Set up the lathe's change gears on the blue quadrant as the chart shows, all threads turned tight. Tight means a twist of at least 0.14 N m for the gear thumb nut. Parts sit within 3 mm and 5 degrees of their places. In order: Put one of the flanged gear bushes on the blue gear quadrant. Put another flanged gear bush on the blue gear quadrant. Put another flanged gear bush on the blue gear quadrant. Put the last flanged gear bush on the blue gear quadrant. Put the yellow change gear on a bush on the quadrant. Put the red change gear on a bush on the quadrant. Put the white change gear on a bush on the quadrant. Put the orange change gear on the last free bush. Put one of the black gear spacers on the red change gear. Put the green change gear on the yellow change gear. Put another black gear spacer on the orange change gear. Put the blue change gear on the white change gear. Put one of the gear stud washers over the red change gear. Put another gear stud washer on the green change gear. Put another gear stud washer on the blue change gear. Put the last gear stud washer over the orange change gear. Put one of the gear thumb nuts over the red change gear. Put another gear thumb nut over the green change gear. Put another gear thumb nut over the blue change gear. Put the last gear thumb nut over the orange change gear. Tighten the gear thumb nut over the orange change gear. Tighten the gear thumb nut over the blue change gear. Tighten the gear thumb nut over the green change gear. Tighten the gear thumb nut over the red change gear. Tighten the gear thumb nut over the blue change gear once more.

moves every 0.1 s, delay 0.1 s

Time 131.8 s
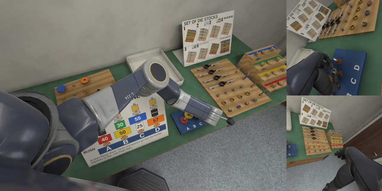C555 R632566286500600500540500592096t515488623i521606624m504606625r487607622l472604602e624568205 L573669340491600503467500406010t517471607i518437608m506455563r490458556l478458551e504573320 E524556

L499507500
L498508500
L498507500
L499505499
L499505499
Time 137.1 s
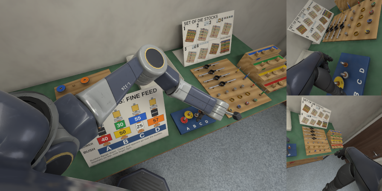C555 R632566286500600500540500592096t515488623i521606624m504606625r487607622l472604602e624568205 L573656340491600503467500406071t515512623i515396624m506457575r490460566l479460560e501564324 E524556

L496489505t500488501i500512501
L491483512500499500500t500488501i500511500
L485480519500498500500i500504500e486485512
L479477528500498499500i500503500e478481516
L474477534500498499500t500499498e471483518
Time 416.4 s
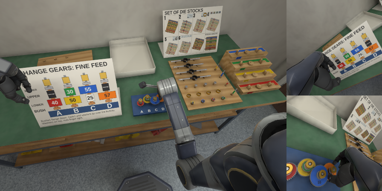C554 R524650364500600501516500599017t514525624i515569626m506544573r490541565l478539559e543626268 L414578312500600500525500403014t515473624i515433626m507456574r490460566l479461559e372547227 E486554

Rm500500501
Rt500501500i500499500
R502498499500497500500
R503496498499493500500
R503492498499489500500
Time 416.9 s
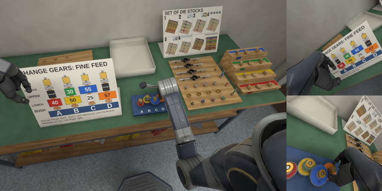C554 R524649364500600500513500599015t515526624i515569626m506544574r490540566l478539559e543626268 L414578312500600500525500403014t515473624i515433626m507456574r490460566l479461559e372547227 E486554

R501488499500486500500
R498487497500484500500
R493488494500483500500
R489492491500483500500
R486496489500483500500
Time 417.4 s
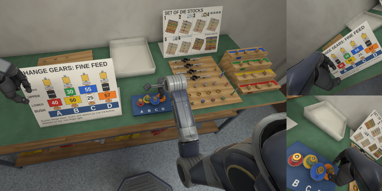C554 R522644362500600500485500599015t515526624i515569626m506544574r490540566l478539559e543626269 L414578312500600500525500403014t515473624i515433626m507456574r490460566l479461559e372547227 E486554

R486502488500482501500
R488507490500482501500
R493510494500484500500
R498511497500485500500
R500509499500486501500
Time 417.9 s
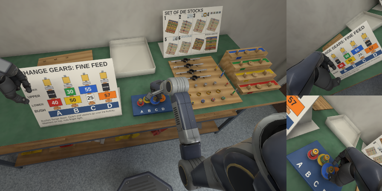C554 R516647358501600500454500589015t515526624i515569626m506544574r490540566l478539559e544627267 L414578312500600500525500403014t515473624i515433626m507456574r490460566l479461559e372547227 E486554

R501505499500487501500
R501502499500482500500
R501500499500474500500
R501500500500465501500
R501500500500457501500
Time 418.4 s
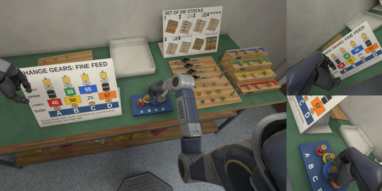C554 R516649358500600500424500565015t515526624i515569626m506544574r490540566l478539559e544626271 L414578312500600500525500403014t515473624i515433626m507456574r490460566l479461559e372547227 E486554

R501499500500453500500
R501499499500452500500
R500499499500452500500
R500499499500452501500
R501499499500452501500
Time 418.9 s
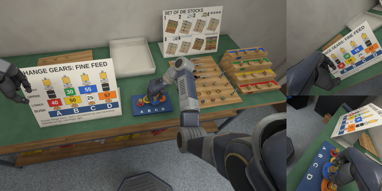C554 R516649358500600500402500482015t515526624i515568626m506544574r490540566l478539559e544619291 L414578312500600500525500403014t515473624i515433626m507456574r490460566l479461559e372547227 E486554

R502499499500452500500
R500499499500457500500e508475532
R500499499500464500500e517476528
R502499499500468500500e519475526
R502500499500468501500e514473525
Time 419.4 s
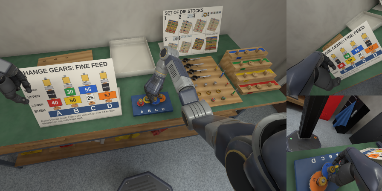C554 R516649357501600500444500417015t515526624i515568626m506544574r490540566l478539559e549607309 L414578312500600500525500403014t515473624i515433626m507456574r490460566l479461559e372547227 E486554

R502500499500468501500e507472523
R502500499500478500500
R501499499500491500500
hold
hold
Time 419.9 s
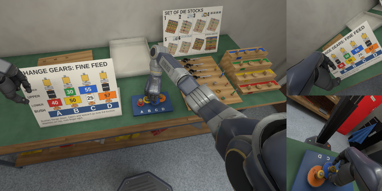C554 R516649357500600500480500402015t515526624i515568626m506544574r490540566l478539559e552597318 L414578312500600500525500403014t515473624i515433626m507456574r490460566l479461559e372547227 E486554

R500500500t500502500i500497500
Rt500505500i500494500
R500499500t500505500i500494500
R500499500501503500500t500505500i500493500
R500499499501514500500t500505500i500497500e508504497
R501500499500527500500t500501500i501495499
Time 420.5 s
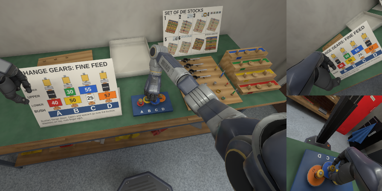C554 R516649358500600500478500402008t515531625i515563626m506544574r490540566l478539559e552596318 L414578312500600500525500403014t515473624i515433626m507456574r490460566l479461559e372547227 E486554

R502500499500540500500t500505498i501491497m500500499r500500499
R501500499500549500500t502510497i502487496m500500497r500500497l501500497
R501500499500553500500t502512496i502487496
R501500500500553500500t503512496m500500497r500500497
R501500499500553500500m500500497r500500497l501500498
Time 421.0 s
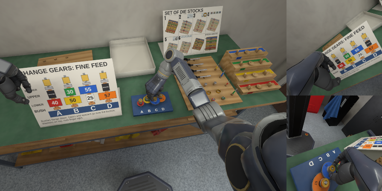C554 R516649358501600500417500444006t514531624i515560626m506544572r490540563l479539557e560609306 L414578312500600500525500403014t515473624i515433626m507456574r490460566l479461559e372547227 E486554

R501500499500553500500m500500497r500500497l500500498
R501500499500553500500t504512497m500500497r500500497l500500498
R501500498500553500500m500500497r500500497l500500498
R500500498500553500500
R500500498500552499500m500500497r500501498l500501498
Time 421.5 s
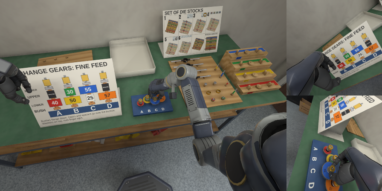C554 R516649358500600499409500541006t514531624i516560626m507544567r490540559l479540554e557623281 L414578312500600500525500403014t515473624i515433626m507456574r490460566l479461559e372547227 E486554

R499500498500551499500
R499500498500551499500
R499500498500550499500m500501498r499501499l500501499
R498501498500550499500e490500503
R498501499500551499500
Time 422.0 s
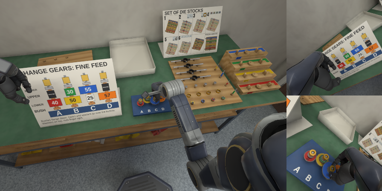C554 R517649358499600499482501598006t514531624i516560626m507545564r490541557l478541552e552627267 L414578312499600500525500403014t515473624i515433626m507456574r490460566l479461559e372547227 E486554

R498500499500552498500t505512497i502489496r500502499
R498500499500553498500
R498500500500553499500
R498500500500553499500
R498499500499553499500
